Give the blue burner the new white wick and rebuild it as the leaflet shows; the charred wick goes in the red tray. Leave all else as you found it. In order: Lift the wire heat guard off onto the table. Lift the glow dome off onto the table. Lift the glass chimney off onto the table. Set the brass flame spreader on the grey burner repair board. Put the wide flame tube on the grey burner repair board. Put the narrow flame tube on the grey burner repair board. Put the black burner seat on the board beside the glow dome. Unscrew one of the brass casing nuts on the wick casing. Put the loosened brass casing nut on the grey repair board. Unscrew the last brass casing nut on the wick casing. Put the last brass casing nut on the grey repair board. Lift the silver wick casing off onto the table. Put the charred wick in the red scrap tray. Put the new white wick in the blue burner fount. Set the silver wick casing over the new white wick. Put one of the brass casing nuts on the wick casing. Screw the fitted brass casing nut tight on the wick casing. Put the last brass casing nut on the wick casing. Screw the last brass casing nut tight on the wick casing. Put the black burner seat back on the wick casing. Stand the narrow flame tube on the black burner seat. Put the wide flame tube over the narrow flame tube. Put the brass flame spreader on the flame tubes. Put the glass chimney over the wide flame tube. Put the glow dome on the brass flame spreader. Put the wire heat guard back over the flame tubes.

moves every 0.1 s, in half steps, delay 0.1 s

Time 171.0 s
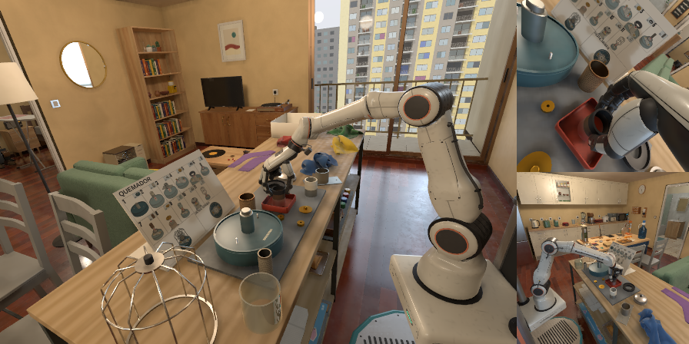C524 R510633494500600500400500507048t521529677i534598678m508599678r485561580l469559572e605539419

hold
Rt501511498i499494499m500496499
R503498497t500504500i500498500m500499500
Rt500499500i500501500m500501500
R501498499t500499500i500501500m500501500
Rt500498500i500502500m500502500
R501494499t500498500i500502500m500502500
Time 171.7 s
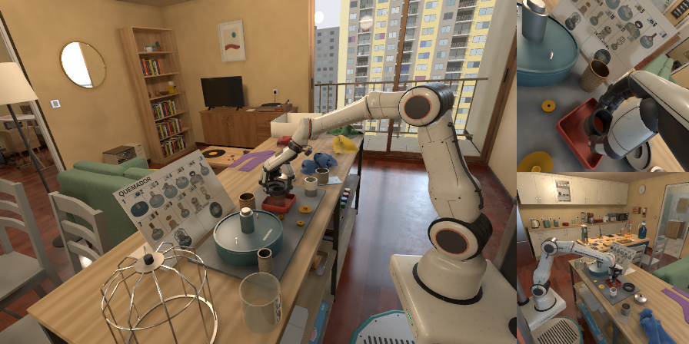C524 R510633493500600500400500507053t521527677i534600678m508601678r485561580l469559572e605539419

R501478499t500495500i500507500m500506500r500499502l500499502
R501460499t500491500i500513500m500511500r500498506
R503446500i499512500m500512500r500498505l501497507
R509444502m501508500r500498509l501499504
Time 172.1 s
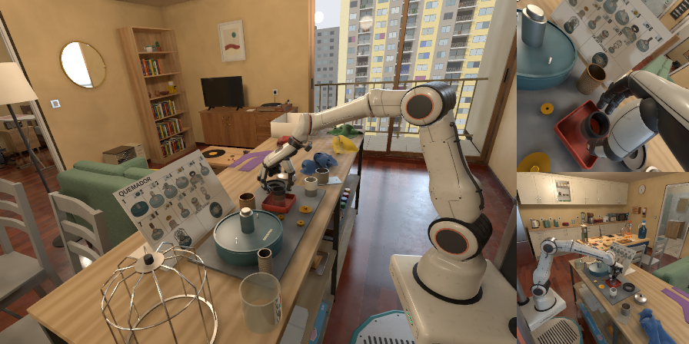C524 R510626493500600500400500507073t521518677i534613678m508612678r485559585l469557576e606538418

R530456514t500499500l501498507
R556474524r500499506l501499506
R580488534l501498504
R593498541r500500502l501500502
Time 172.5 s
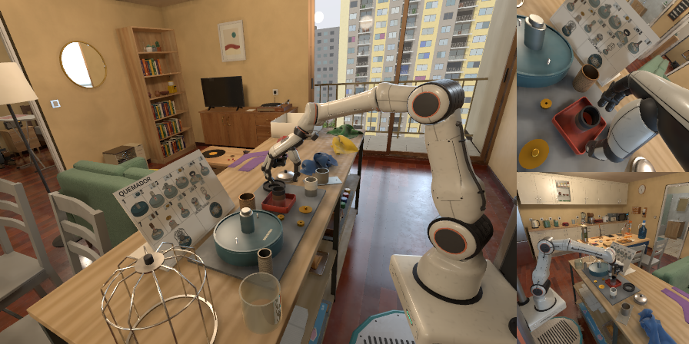C524 R521620498499600501400499507076t521517677i533615678m509615678r486557593l470555584e610537416

R593506541
R585508537
R582510534
R578508533
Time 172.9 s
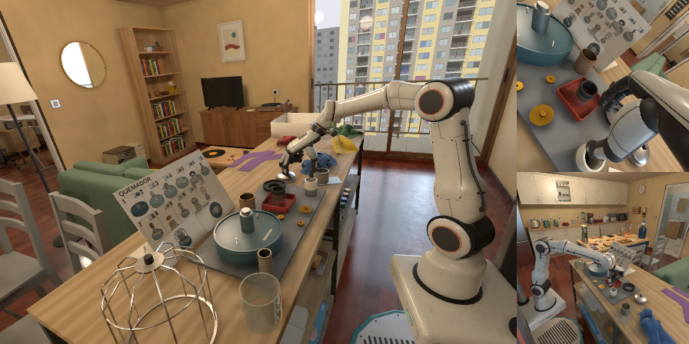C524 R540621507499600501400499507076t521517677i533615678m509615678r486557594l470555584e615536417

R562508527
R543504518
R523502507
hold
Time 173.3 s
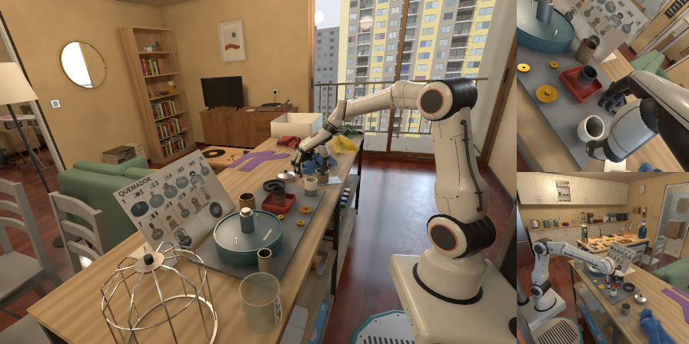C524 R550622511499600500400499507076t521517677i533615678m509615678r486557594l470555584e617536418

hold
R499500499
hold
hold
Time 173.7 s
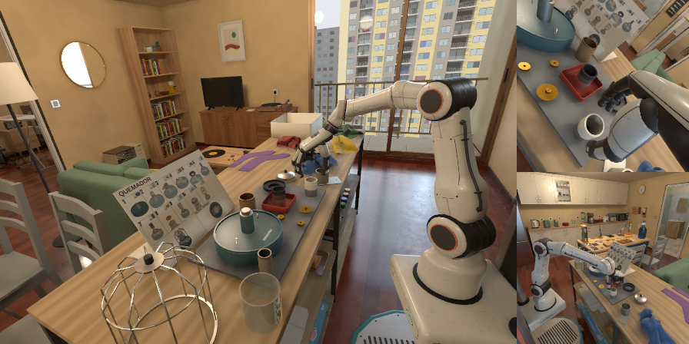C524 R550622511500600500400500507076t521517677i533615678m509615678r486557594l470555584e617536419

R500500497
hold
hold
R500498497
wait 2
R496512502t501505500i500495500m500495500
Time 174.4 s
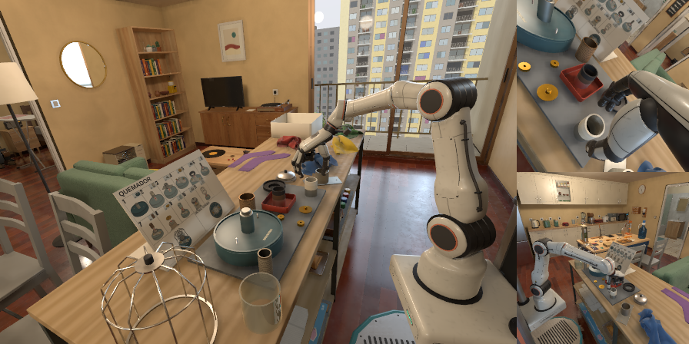C524 R550622511500600500400500507076t521517677i533615678m509615678r486557594l470555584e617536419

R494526503
R494538503t500505500i500495500m500495500
R496540502t500504500i500494500m500495500
R497538500t500504500i500494500m500495500
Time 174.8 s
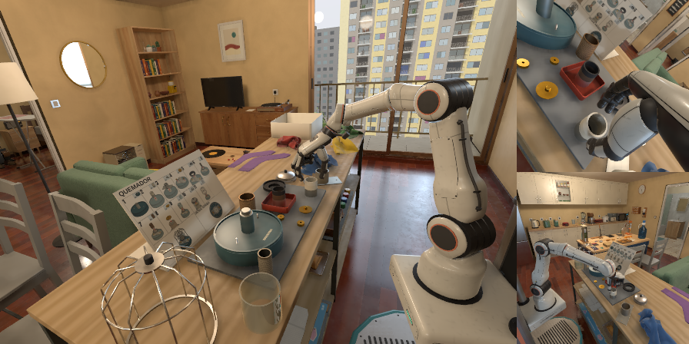C524 R548629512500600500400500507065t521523677i533609678m509610678r486557594l470556584e615537421

R500528497t500504500i500494500m500495500
R500512497t500504500i500494500m500495500
R501502499t500505500i500494500m500495500
Rt500500499i500494500m500495500
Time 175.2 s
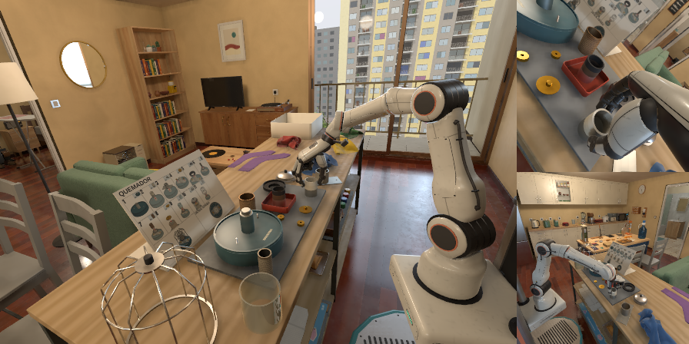C524 R548634512500600500400500507053t522527677i533601678m509603678r486557594l470556584e615538422

Ri500499500m500495500
Rm500495500
Rt500502500i500497499m500500499
Rt500508500i500494499m500499499r500500499l500500499
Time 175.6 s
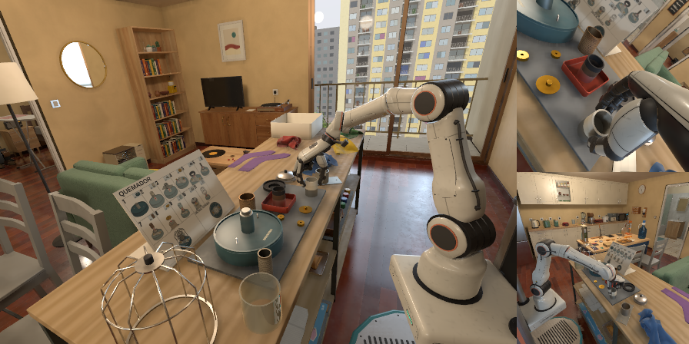C524 R548634512500600500400500507052t521525676i533599679m509598678r486557594l470556584e615538422

Rt501512499i500493499m500497499r500500496l500500496
Rt501514498i499493499m500495499l501501496
Rr500500496l501501496
R499496499t501514498i499491498m500493498r500500496l501501496
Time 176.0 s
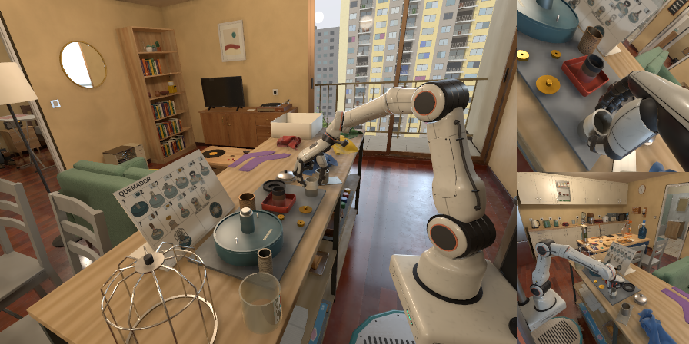C524 R548634512500600500400500507049t521527677i534597678m509598678r486557590l470556581e615538422

R499482499r500501496
R497464494r500501496l500501497
R483446480500498500500r500501496l500501497
R467440459500494500500
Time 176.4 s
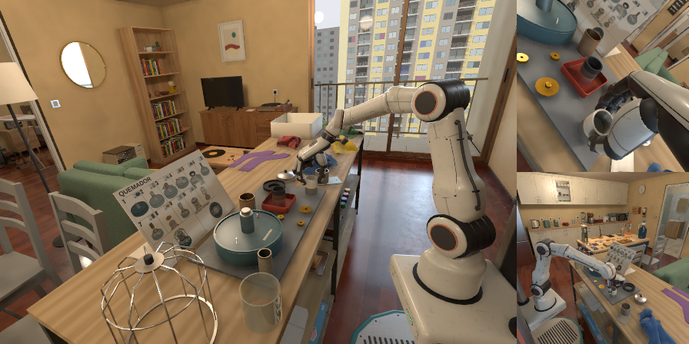C524 R548629511500600500400500507049t521527677i534597678m509598678r486558585l470558576e616537420

R449440440500492500500m499494498r500501496l500501497
R440444429500492500500
R435448425500490500500
R434450421499490501500r499502499l500501499
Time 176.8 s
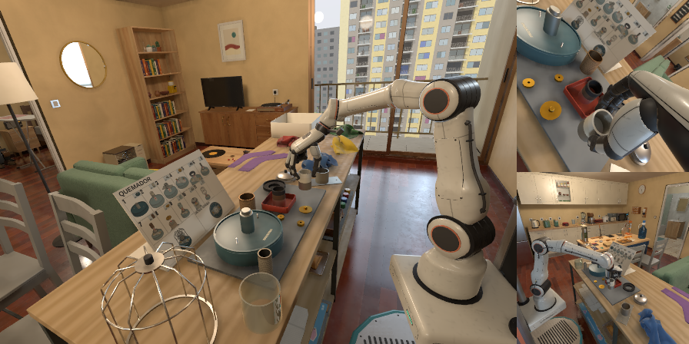C524 R536617498500600501400500501048t521527677i534597678m509598678r486559580l469559573e616534411

R434454421497490500500
R431456421499490501500
R431460421499490501500
R432462420499490501500
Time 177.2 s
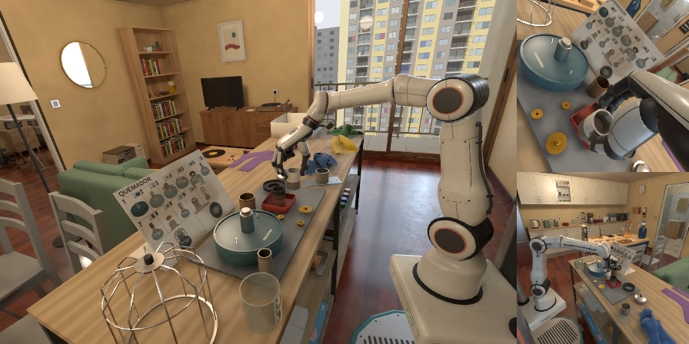C524 R521607481500600500400500494048t521527677i534597678m508598678r485560580l469560572e615534406

R432464420499490501500
R429464420499490501500
R429464420499488501500
R431466421499488501500
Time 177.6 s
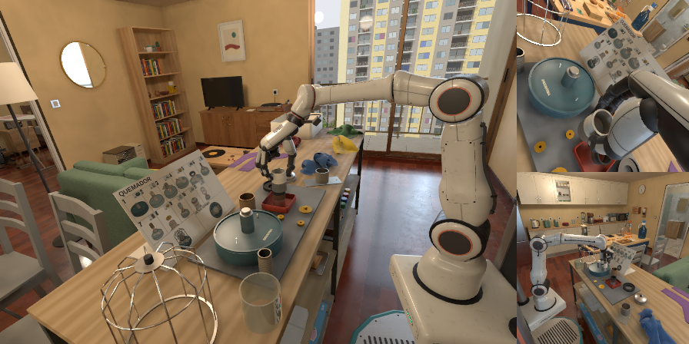C524 R507600466501600500401501487048t521527677i534597678m508598678r485560580l469560572e614533404

R432466420500490503500
R432466420499490504500
R432466420497490503500
R434474424499490501500
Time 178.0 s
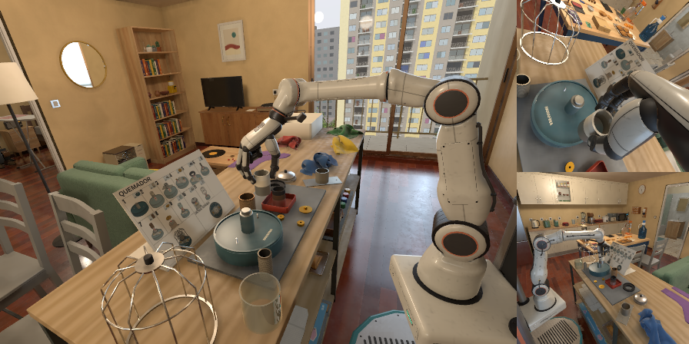C524 R490592447501600500403501478048t521527677i534597678m508598678r485560580l469560572e607535404

R444488436500492503500
R459504452499494504500
R480518477
R495526493
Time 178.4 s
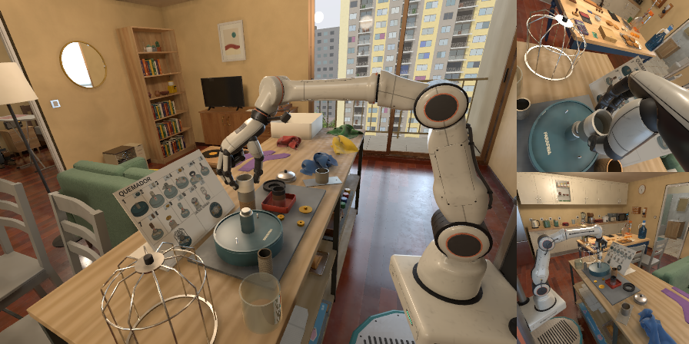C524 R479591434500600500404501472048t521528677i534597678m508598678r485560580l469560572e602536404

R503518500499500501500
hold
Ri498492498m501495499r500501499
hold
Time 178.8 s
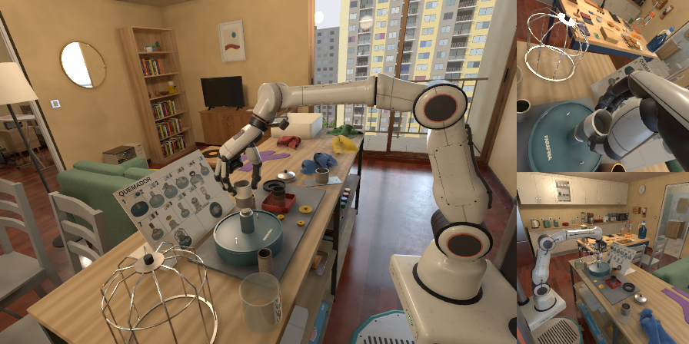C524 R478594434500600500404500472048t521527677i534597678m508598678r485560580l469560572e602536404

hold
hold
R504498501
hold
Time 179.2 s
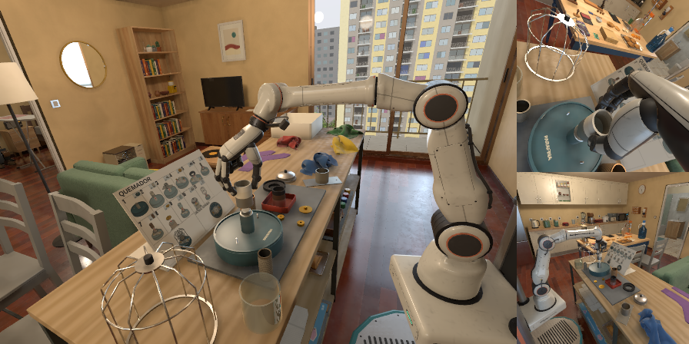C524 R479594434500600500404500472048t521527677i534597678m509598678r486561579l469560572e602536404

hold
hold
R503508500
R503520497
R501526496
